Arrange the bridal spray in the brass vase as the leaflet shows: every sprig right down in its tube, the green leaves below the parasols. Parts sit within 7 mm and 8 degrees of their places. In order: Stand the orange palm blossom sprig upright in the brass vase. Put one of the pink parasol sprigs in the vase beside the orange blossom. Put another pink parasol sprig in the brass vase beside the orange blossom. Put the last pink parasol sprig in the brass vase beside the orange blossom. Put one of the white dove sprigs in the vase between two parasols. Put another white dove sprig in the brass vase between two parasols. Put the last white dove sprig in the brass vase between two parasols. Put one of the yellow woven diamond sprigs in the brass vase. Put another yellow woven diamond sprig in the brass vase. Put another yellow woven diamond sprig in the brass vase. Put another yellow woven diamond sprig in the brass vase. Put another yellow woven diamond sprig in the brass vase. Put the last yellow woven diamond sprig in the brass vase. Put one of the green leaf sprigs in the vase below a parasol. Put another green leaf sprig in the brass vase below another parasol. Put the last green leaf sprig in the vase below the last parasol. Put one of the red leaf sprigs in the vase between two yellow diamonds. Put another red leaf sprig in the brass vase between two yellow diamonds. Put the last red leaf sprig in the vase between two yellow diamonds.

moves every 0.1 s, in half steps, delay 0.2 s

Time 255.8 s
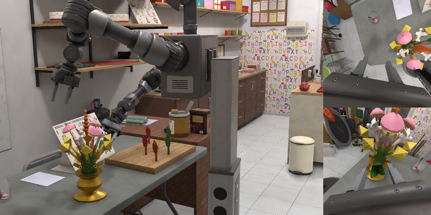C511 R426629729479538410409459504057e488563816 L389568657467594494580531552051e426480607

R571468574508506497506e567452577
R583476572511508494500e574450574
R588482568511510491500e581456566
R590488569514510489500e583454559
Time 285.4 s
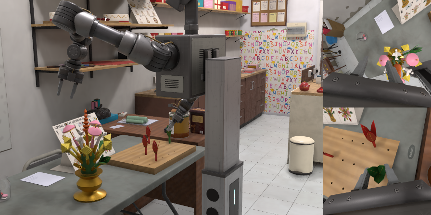C511 R508657878441580501503501600042e575551845 L386568696467594502590531531051e409480639

R502468499
R500446500e523454510
R500430500500502500500e527444512
R508422501490508500500
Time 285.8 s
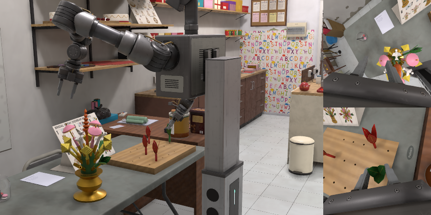C511 R508653878441580502504501600042e577548846 L386568696467594502590531531051e409480639

R517426502477516500500
R521438507473520501500
R525450508471520502500
R526460510471520502500
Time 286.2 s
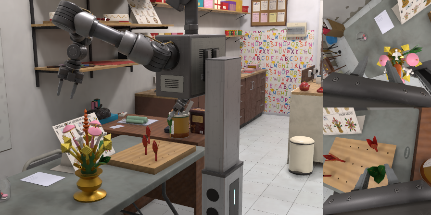C511 R510637878440580499512510599042e585537847 L386568696467594502590531531051e409480639

R524466511471520502500
R525470508470520501500
R523474507470520498500
R522476508471520495500
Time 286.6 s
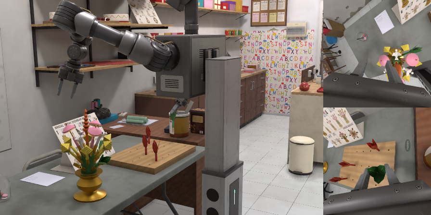C511 R516629880438578491526531592042e590533847 L386568696467594502590531531051e409480639

R522476508472520494500
R521478507471520492500
R518480506471518490500
R514484504473516488500
